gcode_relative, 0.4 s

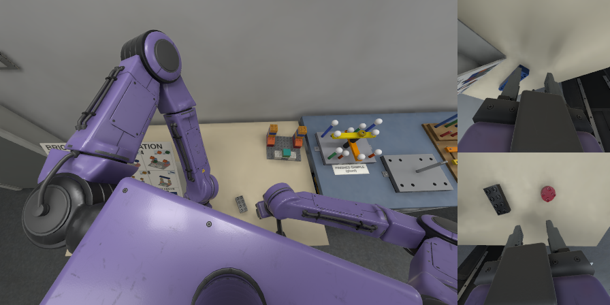R 236 -81 82, 0 0 -100, 56 -83 0, 50. L 138 173 58, -31 17 -93, -47 -88 0, 50. Base. Head 20 64. Camera 108 21 758, 41 15 -90, 34 -94 0

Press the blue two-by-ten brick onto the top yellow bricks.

T2 G91 G1 X-37.0 Y61.9 Z0.9 A2.8 B4.4 C-19.3 S50.3
